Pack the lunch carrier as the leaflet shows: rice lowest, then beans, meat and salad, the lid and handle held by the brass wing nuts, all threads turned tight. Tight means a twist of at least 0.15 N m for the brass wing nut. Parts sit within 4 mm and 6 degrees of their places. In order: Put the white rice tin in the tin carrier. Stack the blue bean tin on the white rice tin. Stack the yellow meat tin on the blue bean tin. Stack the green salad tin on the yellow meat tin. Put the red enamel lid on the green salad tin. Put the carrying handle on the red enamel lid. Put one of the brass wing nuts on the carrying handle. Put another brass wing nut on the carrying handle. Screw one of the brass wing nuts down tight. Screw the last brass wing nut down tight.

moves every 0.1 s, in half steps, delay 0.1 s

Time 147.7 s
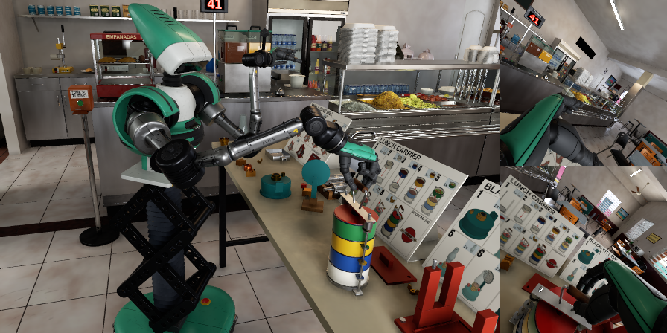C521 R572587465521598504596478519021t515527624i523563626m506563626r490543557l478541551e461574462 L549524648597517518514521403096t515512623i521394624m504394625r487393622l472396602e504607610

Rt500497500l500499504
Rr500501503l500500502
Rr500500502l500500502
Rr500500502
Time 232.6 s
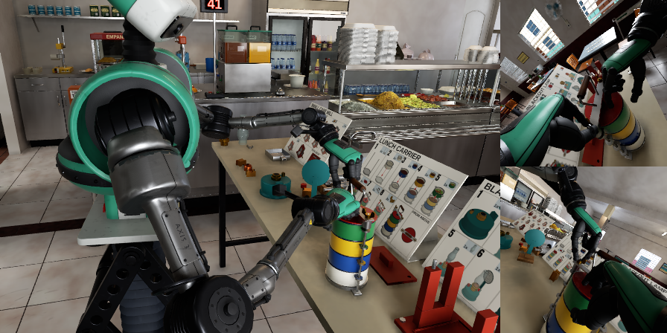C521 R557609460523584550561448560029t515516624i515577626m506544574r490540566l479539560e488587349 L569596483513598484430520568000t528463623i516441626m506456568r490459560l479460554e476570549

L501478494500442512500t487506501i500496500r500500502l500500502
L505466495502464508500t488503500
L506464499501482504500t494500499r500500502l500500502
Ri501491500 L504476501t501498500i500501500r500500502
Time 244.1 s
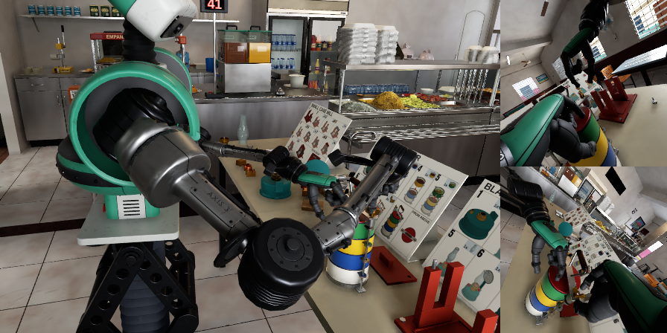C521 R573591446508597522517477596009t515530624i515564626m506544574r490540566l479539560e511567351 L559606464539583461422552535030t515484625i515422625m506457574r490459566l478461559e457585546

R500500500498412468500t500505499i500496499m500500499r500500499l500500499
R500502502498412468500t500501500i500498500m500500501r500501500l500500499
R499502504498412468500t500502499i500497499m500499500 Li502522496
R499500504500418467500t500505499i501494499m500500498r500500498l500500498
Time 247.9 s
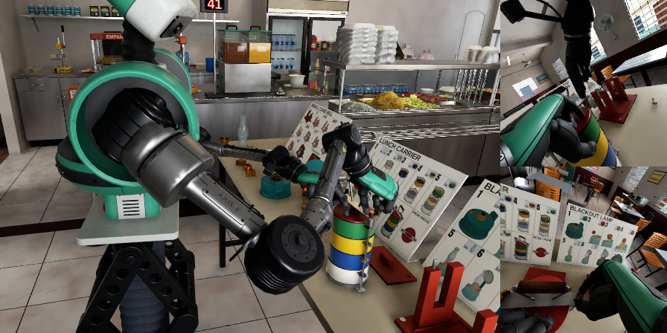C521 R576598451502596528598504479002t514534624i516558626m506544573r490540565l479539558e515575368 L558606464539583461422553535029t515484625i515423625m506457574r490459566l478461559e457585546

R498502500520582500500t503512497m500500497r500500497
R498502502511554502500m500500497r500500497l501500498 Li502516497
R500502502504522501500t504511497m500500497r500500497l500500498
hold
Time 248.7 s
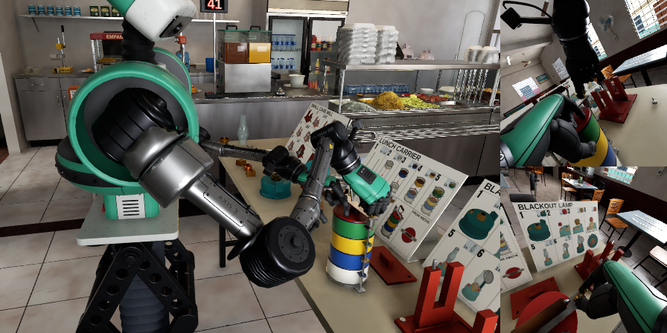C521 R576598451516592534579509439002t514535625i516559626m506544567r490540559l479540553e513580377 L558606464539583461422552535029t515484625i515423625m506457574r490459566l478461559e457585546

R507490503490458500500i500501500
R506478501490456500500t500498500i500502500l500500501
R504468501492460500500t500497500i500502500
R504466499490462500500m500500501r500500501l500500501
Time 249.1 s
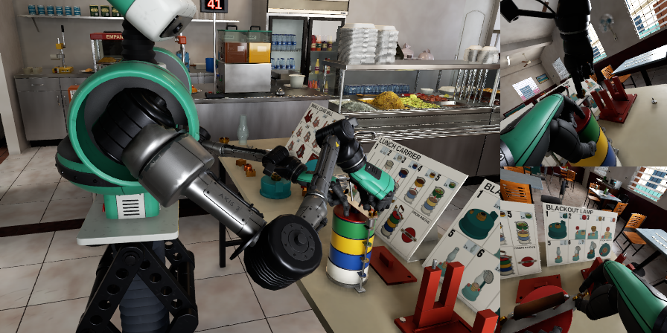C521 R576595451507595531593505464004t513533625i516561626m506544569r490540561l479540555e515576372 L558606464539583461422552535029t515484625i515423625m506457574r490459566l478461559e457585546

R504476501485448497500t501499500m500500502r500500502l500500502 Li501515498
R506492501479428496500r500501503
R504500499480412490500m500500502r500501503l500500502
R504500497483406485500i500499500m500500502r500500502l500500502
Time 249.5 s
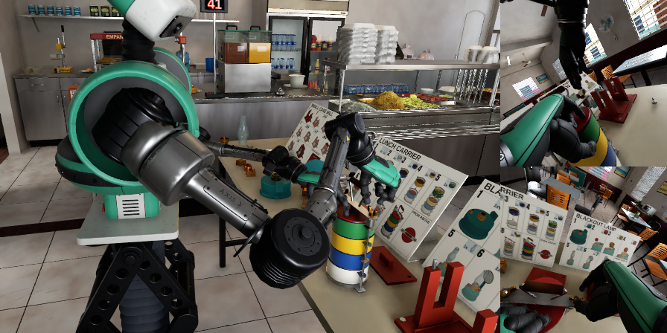C521 R576591451498598521600501504007t514532625i516562626m507544570r490540563l478540556e517572367 L558606464539583461422552535029t515484625i515423625m506457574r490459566l478461559e457585546

R504500497490404480500m500500502r500500502e492476449
R504500497496402478500t501500500m500500502
R503502495504402479500l500500501
R503502493510402480500m500500501
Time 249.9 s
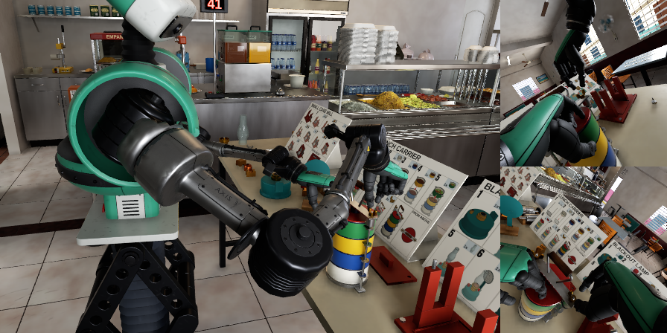C521 R576591450501599514574490567006t515532625i516561626m507544573r491540565l478540558e516567358 L558606464539583461422552535029t515484625i515423625m506457574r490459566l478461559e457585546

R503502493510402478500m500499501l501499501
R503502493509402474500
R501502496506404470500 Li501514498
R501502496504404469500
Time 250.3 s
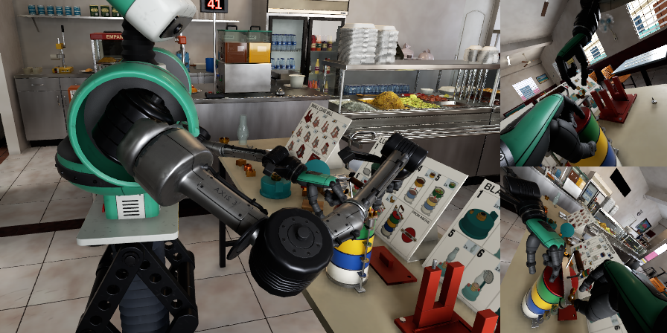C521 R577591448505597522512477597006t515532625i516561626m507543574r491540566l479539559e515566357 L558606464539583461422552535029t515484625i515423625m506457574r490459566l478461559e457585546

R502502500502404467500
R500502502501404465500
R498504502501406465500
R498502502503408465500
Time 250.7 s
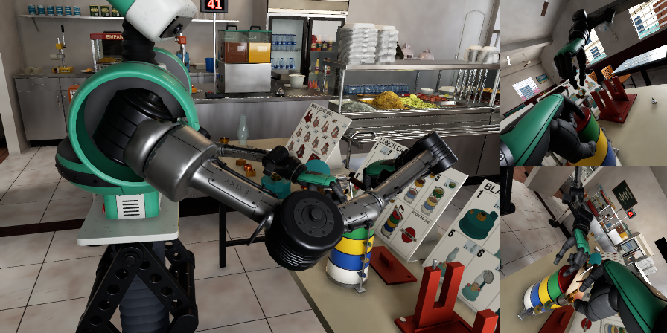C521 R577591449511595531444480581006t515532625i516561626m507543574r491540566l479539559e521564367 L558606464539583461422552535029t515484625i515423625m506457574r490459566l478461559e457585546

R501502504505414464500
R501502504508422468500
R502504502508440476500
R502502502505458485500 Li502514498
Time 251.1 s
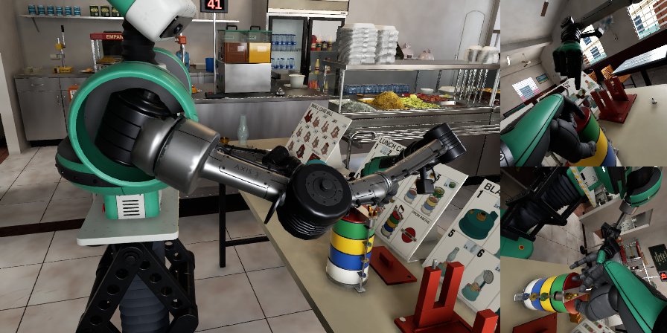C521 R576591450512590543406495535006t515532625i516561626m507543574r491540566l479539559e526558379 L558606464539583461422552535029t515484625i515423625m506457574r490459566l478461559e457585546

R502502502502478491500
hold
hold
hold
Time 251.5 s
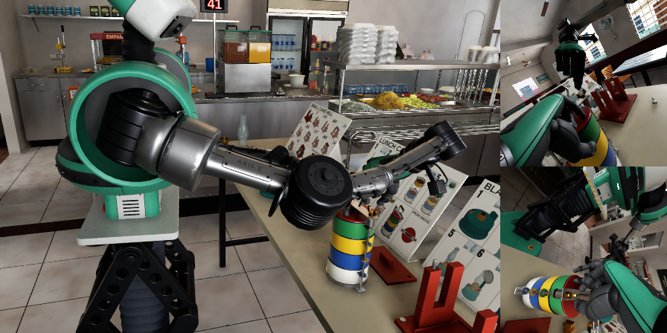C521 R576591450510588546402500522006t515532625i516561626m507543574r491540566l479539559e527556383 L558606464539583461422552535029t515484625i516423625m506457574r490459566l478461559e457585546

R506514499500494498500
R507528497501488496500
R506534499 Li500514498
R504530499500502500500t500504500i500496500
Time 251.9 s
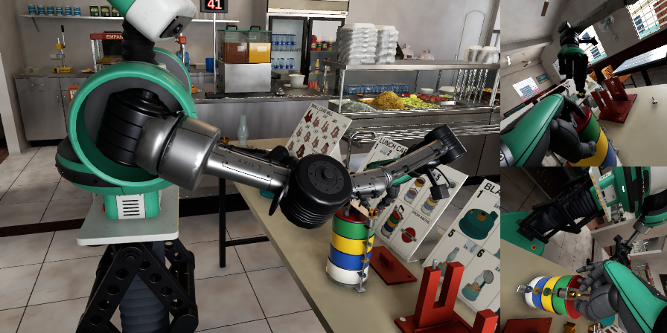C521 R577594450510588547401502517006t515532625i516561626m507543574r491540566l479539559e528556384 L558606464539583461422552535029t515484625i516423625m506457574r490459566l478461559e457585546

R502518502494532511500t500506500i501494500e494512481
R503506504488562523500t500506500i500495500
R503502504488582531500t500506500i500498499
R505502503490588534500t501503499i501493498
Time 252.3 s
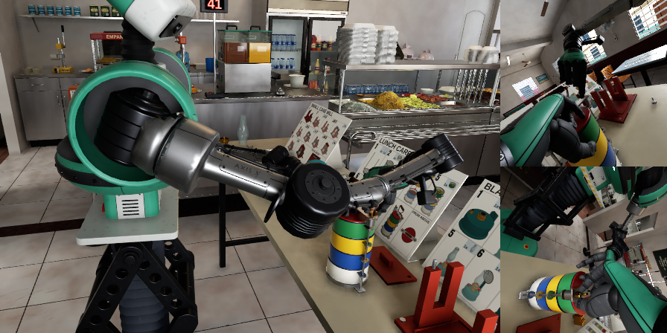C521 R576597450513591539410494543001t515536625i516560627m507543574r491540566l479539559e526559381 L558606464539583461422552535029t515484625i514422625m506457574r490459566l478461559e457585546

R507502503495590536500t501507497i502489497m500500499r500500499l500500499
R507504503499592535500t502508497i502488497m500500497r500500497l500500497
R507504503501594535500e465528433
R506506501499596535500t501507498m500500497r499500497
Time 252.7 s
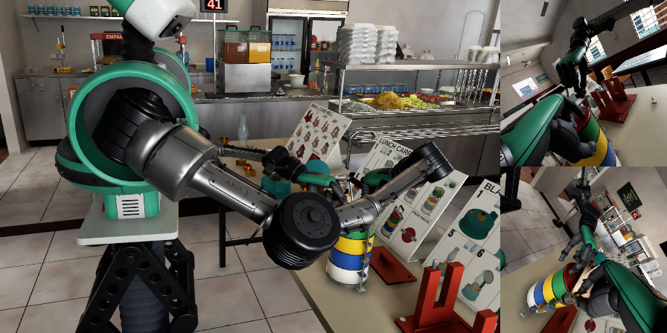C521 R577597450510596527456480588000t515538624i517555626m507543572r491540564l479539557e521566370 L558606464539583461422552535029t515484625i514422625m506457574r490459566l478461559e457585546

R507504503499596535500t500506498m500500497r499500497l500501498 Li502514499
R507504503499596535500t500506498m500500497
R507506503497598527500t500507497i501492497m500500497r500501498l501501498
R507506503494598520500t501509497i501491496m500500497r500501498l501501498
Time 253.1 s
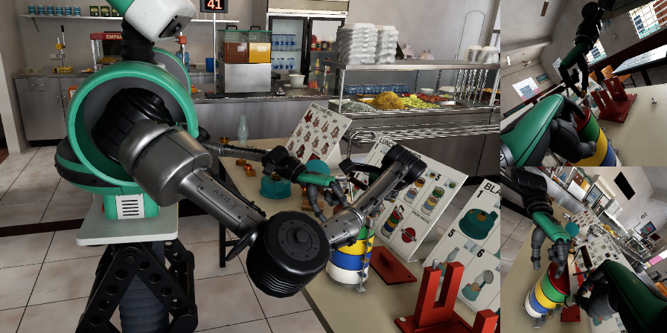C521 R576597450503598521525479595000t515539624i517554625m507543569r490540561l478540555e515568359 L558606464539584461422552535030t515484625i515421626m506457574r490459566l478461559e457585546

R508506500493596518500 Li501515498
R510506498494596522500i501492497m500500497r500501497l500500498
R510506498494596523500
R509506496499596525500m500501498l500501498 Li501516497
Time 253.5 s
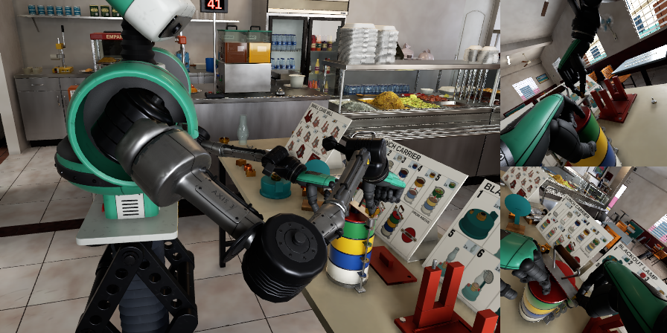C521 R576597451500599514580491559000t514542623i517552625m507543565r490541558l479541553e514569357 L558606464539583461422552535030t515484625i515421626m506457574r490459566l478461559e457585546

R509506492508596521500
R506508491519596517500m500501498r500501499l500501499
R502508489524594510500e494528534
R498508490525594505500e493528538
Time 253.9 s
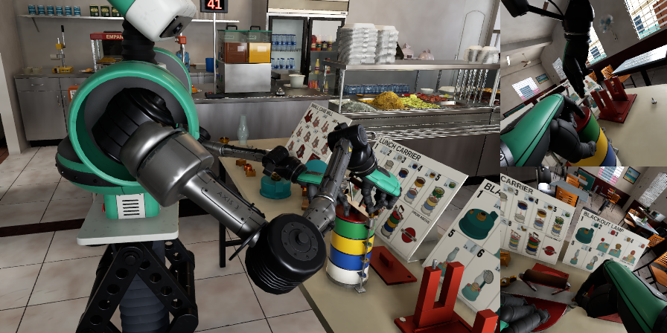C521 R577597450499597523600502497000t513540623i517550624m507545563r490542557l478542551e515573366 L558606464539583461422552535029t515484625i515422625m506457574r490459566l478461559e457585546

R498508492525594503500e493530548
R499508496521588502500e494528556
R500506498513558502500
Li501516498
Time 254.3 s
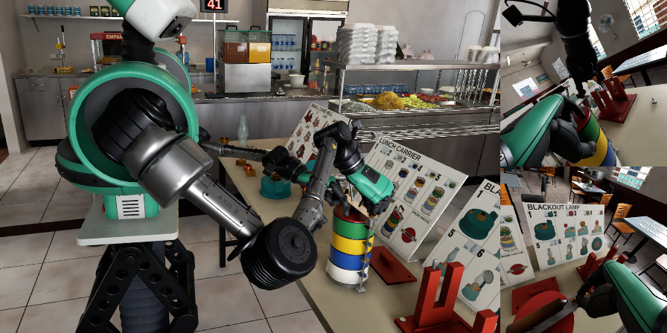C521 R577597450516593534580508441000t513539624i517550624m507545562r490543556l478542551e514579374 L558606464539583461422552535029t515484625i515422625m506457574r490459566l478461559e457585546

hold
hold
R504506499496484501500t503507498i501496498m500500501
R506506501492464500500t503501499i500502500m500499505r500500503l501499503 Li502516498
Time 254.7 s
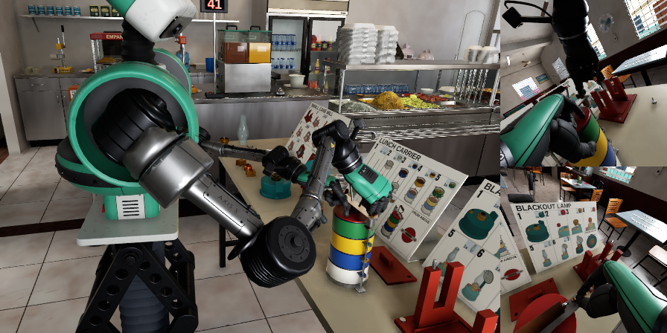C521 R577597450517592535578509438000t513540624i517550624m507545562r490543556l478542551e514579377 L558606464539583461422552535029t515484625i515422625m506457574r490459566l478461559e457585546

R508502500486446501500t502495500i499509501m500499509r500498508l501498507
R508494500484438501500t501493501i498511502m500499506r500499506l500498505
R506474501488450500500t501492501r500499503
R502458502492466500500m499500502r500500502l500500502
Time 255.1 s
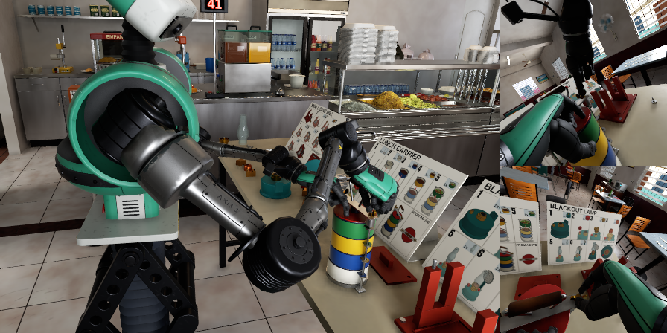C521 R577596450505595530595505470002t515535624i516559625m507544570r490541563l478540557e514577371 L558606464539583461422552535029t515484625i515423625m506457574r490459566l478461559e457585546

R500468502487456496500t501498501i500501500e512470479
R503486504482436493500m500500502r500500502e508470468
R502498502480416490500t500501500m500500502r500500502l500500501
R500502500483406487500m500500502
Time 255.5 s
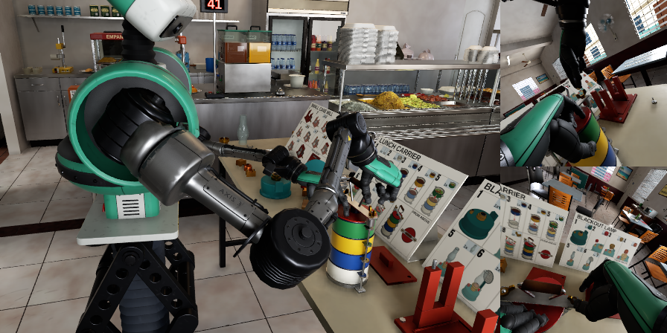C521 R577591450499598520600500506006t515531625i516561626m506543572r490541565l478540558e517571366 L558606464539583461422552535029t515484625i516423625m506457574r490459566l478461559e457585546

R502500498490400480500r500499501
R501502496499398476500
R501502494506400477500
R503502493508402478500 Li500515498
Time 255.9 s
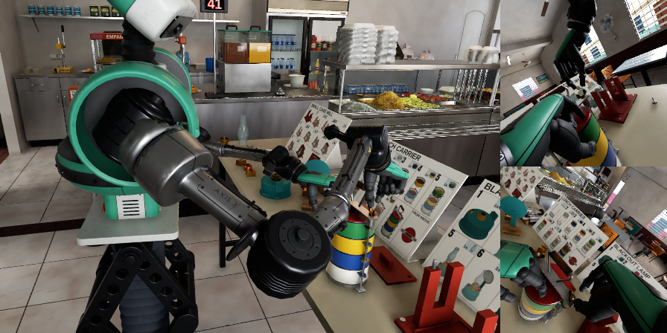C521 R576591449502599514571489570005t515532624i516561626m506543574r490540566l478540559e515568357 L558606464539583461422552535029t515484625i515423625m506457574r490459566l478461559e457585546

R505500493508400478500
R505502495508400476500
R502502498505400473500
R500502498504400467500
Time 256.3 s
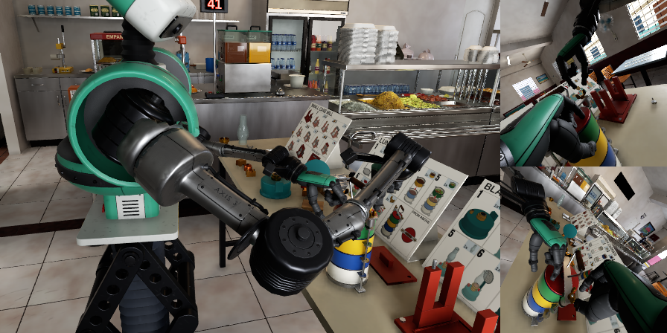C521 R577591448505597522507478597005t515532624i516561626m506543574r490540566l478540559e516566357 L558606464539583461422552535029t515484625i514423625m506457574r490459566l478461559e457585546

R500502500503400463500 Li502515498
R500502500503400463500
R500502502503402463500
R500502502503402463500
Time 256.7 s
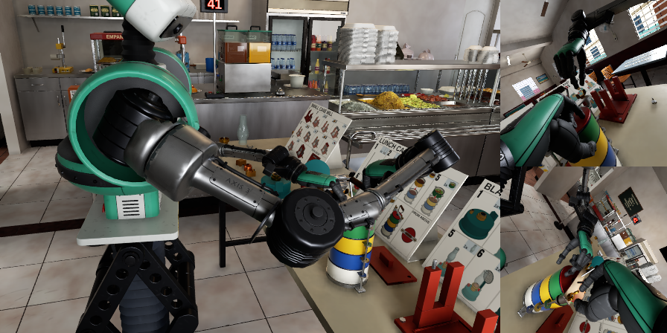C521 R577591448512594531438482576005t515532624i516561626m506543574r490540566l478540559e522564369 L558606464539583461422552535029t515484625i515423625m506457574r490459566l478461559e457585546

R500504502507408464500
R500502502510416468500
R500504502508434476500
R503502504505454483500
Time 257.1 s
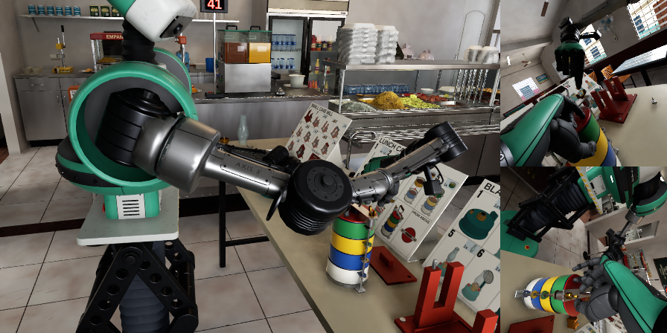C521 R576591449511589544405497530005t515532624i516561626m506543574r490540566l478540559e527557381 L558606464539583461422552535029t515484625i515422625m506457574r490459566l478461559e457585546

R504502501502474491500
Li501514497
hold
hold
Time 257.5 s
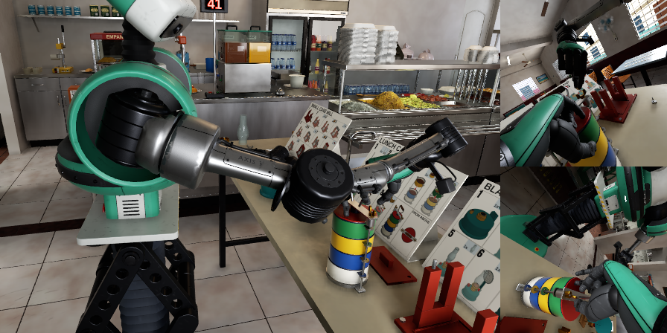C521 R576591449508587549400504508005t515532624i516561626m506543574r490540566l478540559e528554386 L558606464539583461422552535029t515484625i515422625m506457574r490459566l478461559e457585546

R503502504499514504500
R501502506496530509500e496508478
R501504504493546516500 Li501515499
R501506504491550518500
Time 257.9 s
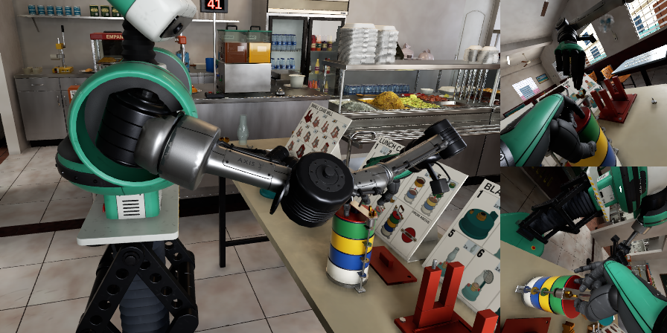C521 R576591450511589545402501522005t515532624i516561626m506543574r490540566l478540559e528555384 L558606464539583461422552535029t515484625i515422625m506457574r490459566l478461559e457585546

R503518504494538513500
R503526504497520507500
R502530502
R502526502499508504500t500503500i500496500
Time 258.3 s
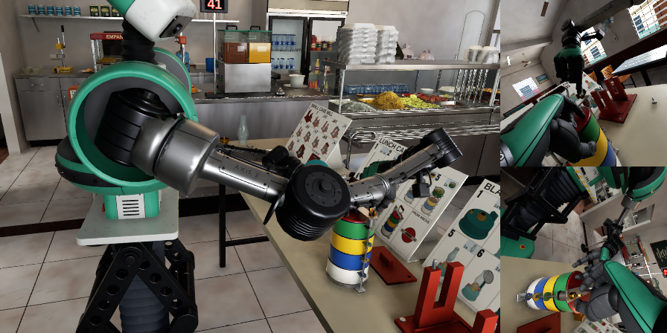C521 R576595450513591539410494544005t515532624i516561626m506543574r490540566l478540559e526559380 L558606464539583461422552535029t515484625i515422626m506457574r490459566l478461559e457585546

R504516501497534515500t500505500i501494500
R505504503495566527500i501494500
R502502502496584533500t500502499i500497499
R502502502499590535500t501505498i501492497m500500499r500500499e467532435
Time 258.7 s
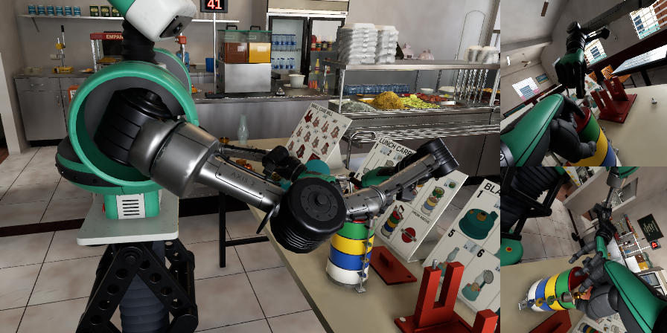C521 R576597451512594532429486569002t514534625i516559627m506543574r490540566l478540559e524563376 L558606464539583461422552535029t515484625i515422626m506457574r490459566l478461559e457585546

R504502501499592535500t503510496i502489495m500500497r500500497l501500497
R507502503499596535500
R507504505497596535500t502507498i501493498m500500497r500500497
R505504503498596533500t501508498m500500497r500500497l501501498
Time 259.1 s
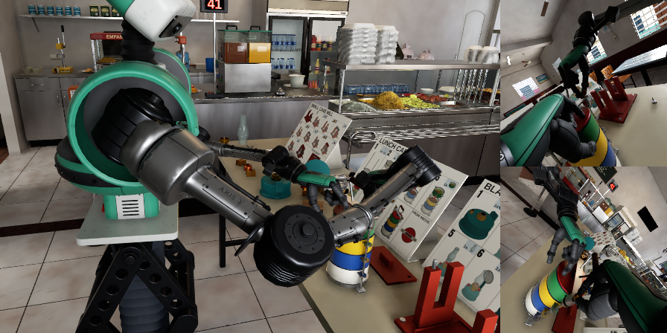C521 R576597450507597524490477597000t515536623i517554624m506544571r490540563l479540556e518568364 L558606464539583461422552535029t515484625i515422626m506457574r490459566l478461559e457585546

R505504503497596527500m500500497r500500497l500501498
R505506503494596522500m500500497r500500497l500500498 Li501515497
R505506503491596518500m500500497r500500497l500500498
R507506503492594520500
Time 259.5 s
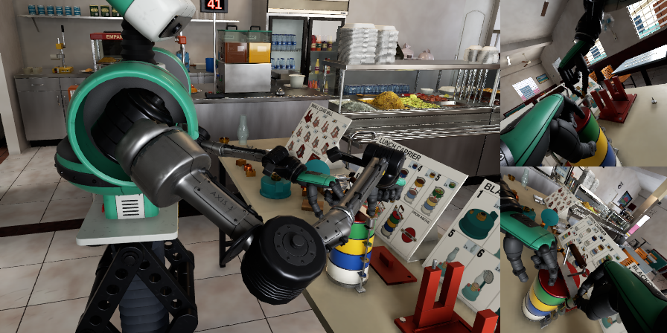C521 R576597451503598518556484581000t514537624i517553625m506544567r490540560l479540554e513569356 L558606464539583461422552535029t515484625i515422625m506457574r490459566l478461559e457585546

R508506500494594523500i501494498m500500497r500501498l500501498
R508506498497594525500
R506506497506596523500
R503508495518596517500m500501498r499501499l500501499e501524538
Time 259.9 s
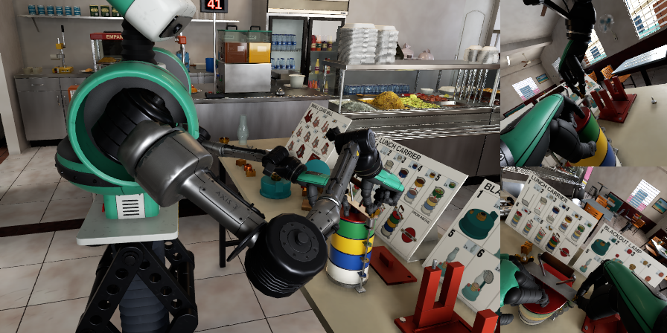C521 R577597451497599515595498530000t513540623i517552624m506544564r491541558l478541552e515571362 L558606464539583461422552535029t515484625i515422625m506457574r490459566l478461559e457585546

R499508494524594510500e494528534
R497508494525594505500e491532540
R495508497523594504500r500501499e492532553
R496508499521586502500e493526558 Li502515499
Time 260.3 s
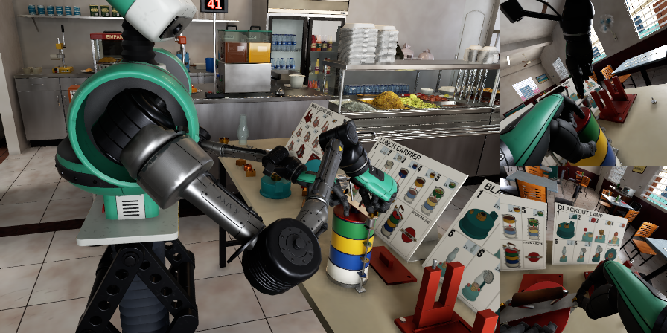C521 R577597450507595532594505465000t513540623i517552624m506545563r490541557l478542551e514577370 L558606464539583461422552535029t515484625i515422625m506457574r490459566l478461559e457585546

R498508500511556502500
R500506500502524502500
hold
hold
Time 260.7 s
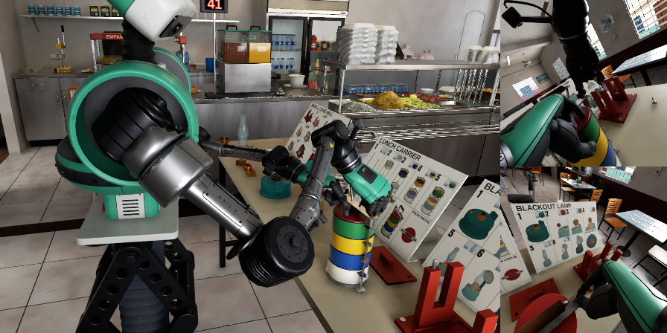C521 R576597450518592534577509437000t513540623i517552624m506545563r490542556l478542551e513580377 L558606464539583461422552535029t515484625i515422626m506457574r490459566l478461559e457585546

R502506502496480501500r500501500
R504506501492460502500t503501500i500499499m500500502r500500501l501499501
R505502503486444503500t502496501i498505500m500499507r500499503l501499503
R505494503482438501500t501492502i498509501r500498508l501498507
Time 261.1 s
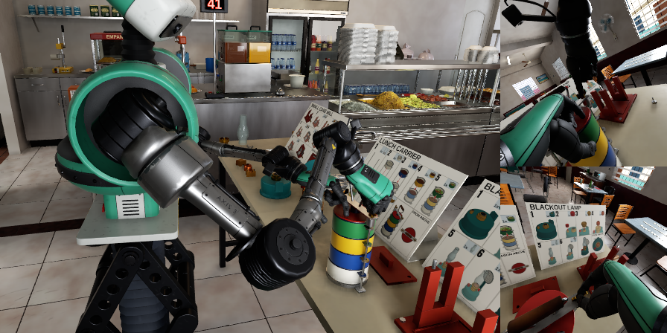C521 R576597450512593534587507451000t514540623i517552624m506545564r490542557l479541552e513579375 L558606464539583461422552535029t515484625i515422626m506457574r490459566l478461559e457585546

R505476503486450501500t501491502i498509502m500499508r500499505 Li501515498
R506460501492466500500i499507501m500500505
R504468501489458496500t500498500i499503500m500499503r500500502l500499502e514472477
R504484499482436493500m500500502
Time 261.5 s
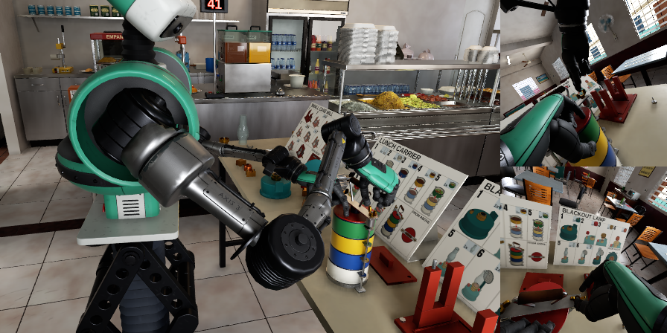C521 R577592451502596527598504481006t515532625i515562626m506543573r490541563l479540558e515575370 L558606464539583461422552535029t515484625i515423626m506457574r490459566l478461559e457585546

R504498497480416490500r500500502
R504500499483404485500r500500502l500500501 Li501515497
R502502498490400480500
R501502496499398476500i500499500
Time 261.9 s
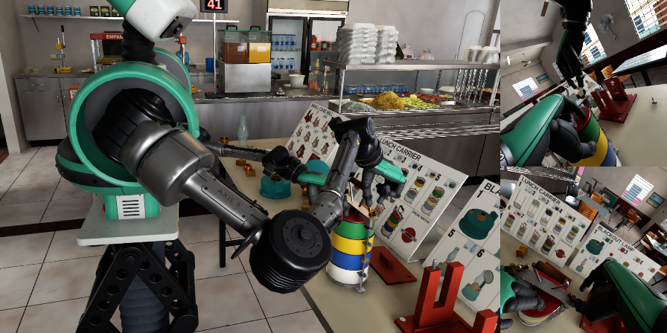C521 R577591450498599514591496540005t515532624i515562625m506543574r490540566l479539559e516570363 L558606464539583461422552535029t515484625i515423625m506457574r490459566l478461559e457585546

R501502494506398477500 Li501514498
R503500493508398478500 Li501513498
R505500493508398478500
R505502495508398476500
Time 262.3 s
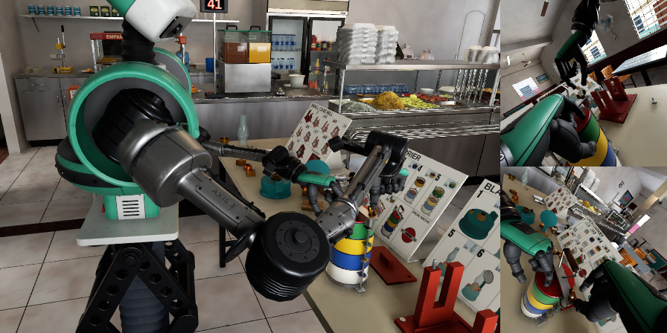C521 R577591449504598518540482590005t515532624i515561625m506543574r490540566l479539560e514567356 L558606464539583461422552535029t515484625i515423625m506457574r490459566l478461559e457585546

R502502498506400470500
R500502500506400466500 Li501512499
R500502500503400463500
R500502500503402463500
